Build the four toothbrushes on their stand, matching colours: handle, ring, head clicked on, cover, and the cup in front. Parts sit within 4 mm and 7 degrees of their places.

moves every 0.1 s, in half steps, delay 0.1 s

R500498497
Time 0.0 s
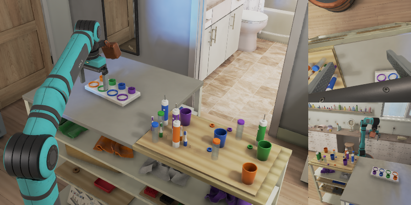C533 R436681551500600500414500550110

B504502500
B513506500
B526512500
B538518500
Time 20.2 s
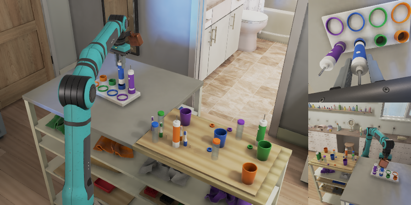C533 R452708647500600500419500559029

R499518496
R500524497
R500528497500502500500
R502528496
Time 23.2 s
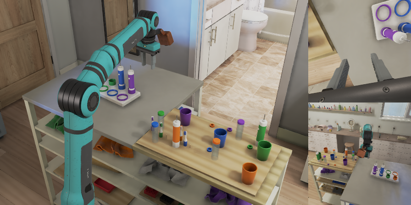C533 R492695618500600500423500564047

R622504409500504500500
R621504410500504500500
R621502410500506500500
R620502409
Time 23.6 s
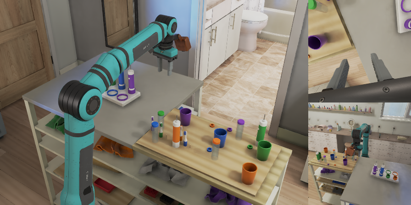C533 R512696603499600500425499566047

R620502409499506498500
R620502409
R620502409500504497500
R620504409500504497500
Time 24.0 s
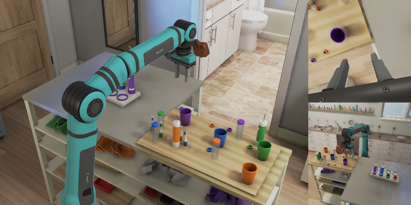C533 R531696589499600500426499568047

R620504409499504498500
R620504409499506498500
R621504410
R620502409499506498500
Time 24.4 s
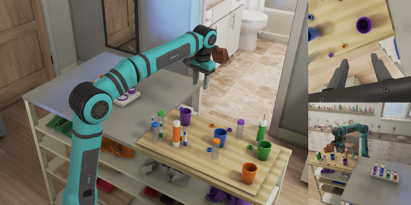C533 R550697575499600500428500570047

R618502410
R618504410499504498500
R618504410500504500500
R618504410500504500500
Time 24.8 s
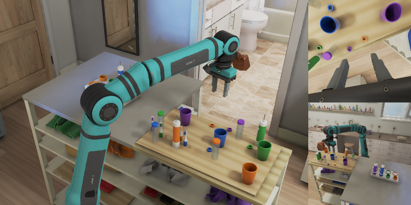C533 R570698560500600500430500571047

R618504410500504500500
R618506410499504498500
R618506410499506498500
R615508413
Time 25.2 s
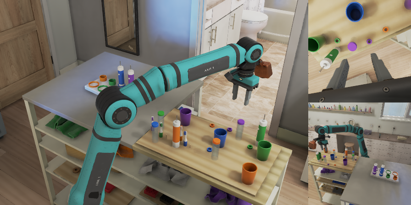C533 R589699546499600500432499573047

R608510417499504498500
R588512431499504498500
R564510449
R536506471
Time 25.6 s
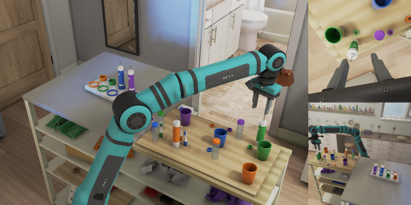C533 R606701534499600500434499575047

hold
hold
R499498498
hold
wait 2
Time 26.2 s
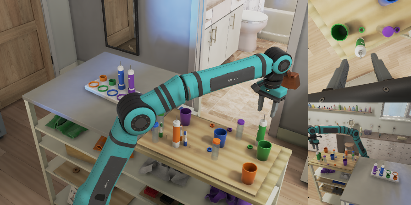C533 R610702531500600500434500575047

hold
R493496501
hold
hold
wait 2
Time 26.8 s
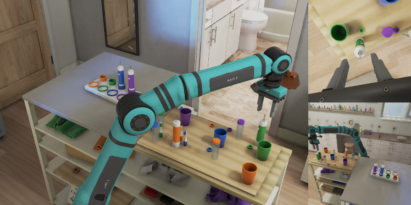C533 R609702531500600500434500575047

R496528501
R496560501
R496588501
R497594500502500499500
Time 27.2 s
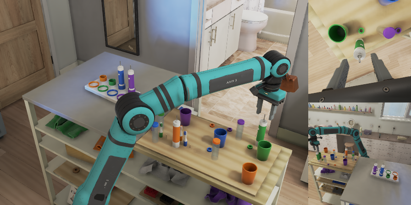C533 R609708532500600500434500575047

R496574498
R496546498
hold
hold
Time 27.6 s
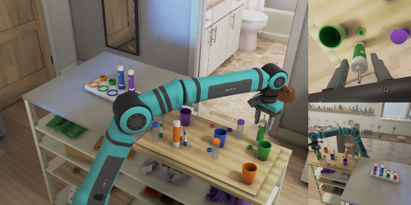C533 R609719532500600500434500575047

R497500500
R497498500500500500476
hold
hold
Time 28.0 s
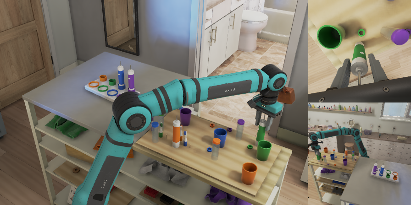C533 R609720532500600500434500575029

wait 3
R495484504
R491470514500498500500
R479456543500494500500
R464450574500492500500
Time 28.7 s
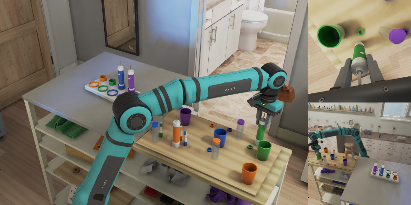C533 R609718533500600500434500575029

R451448602500488500500
R438450615500486500500
R432452620500486500500
R425456621500486500500
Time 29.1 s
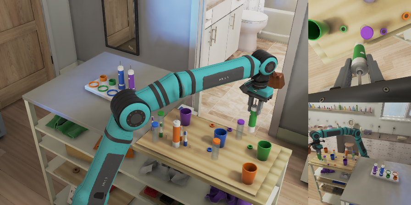C533 R601710549500600500429500570029

R418460619502486499500
R414460618503486500500
R407462613503486500500
R405464610501484502500
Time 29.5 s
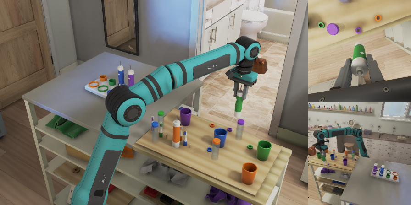C533 R589704568500600500424500564029

R401464608500484500500
R397464604500484500500
R391464600500486500500
R389464595501486502500
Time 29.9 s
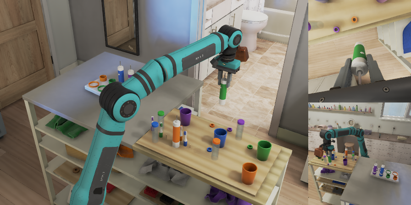C533 R573699585500600500418500558029

R385464590501484502500
R382464587501484502500
R380464584500484500500
R377464581500486500500
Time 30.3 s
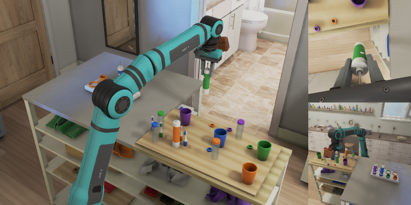C533 R555694600500600500414500550029

R376464577500486500500
R373464574500486500500
R371464571501484502500
R369464569501484502500
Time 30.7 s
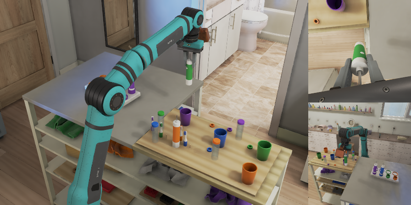C533 R536689612500600499410500543029

R369464566501484502500
R370466563500486500500
R367466560500486500500
R366464559500486500500
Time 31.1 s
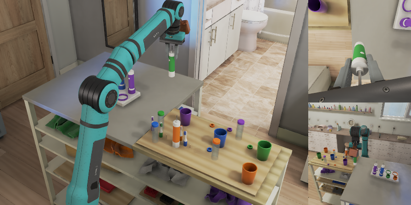C533 R515684623500600500406500535029

R367464558501484502500
R366464556501484502500
R366466556501484502500
R366466556500486500500
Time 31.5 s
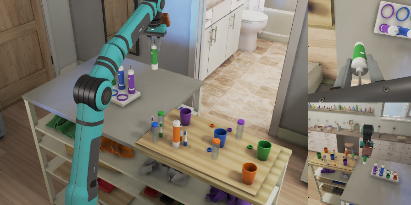C533 R494678633500600500404500527029

R366466556500486500500
R367466555500486500500
R367466555501484502500
R366470553501484502500
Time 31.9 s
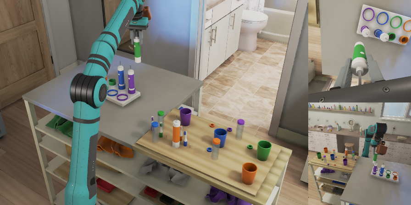C533 R472673643501600500402501519029

R367486555501484502500
R370510555500486500500
R385546550500488500500
R404580542501490502500
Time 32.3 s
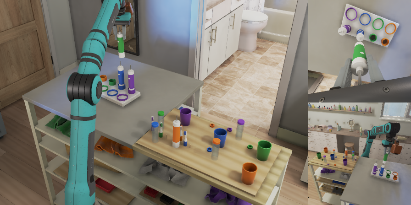C533 R451672652501600500401501510029

R428610531500492503500
R449626521501494502500
R466630513
R480624507
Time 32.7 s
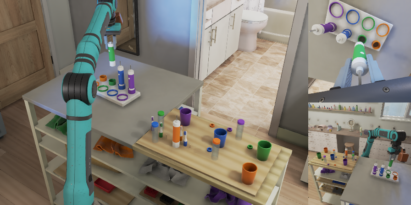C533 R439690658500600500400500506029

R490602501500498500500
R496580498
R497548497
hold
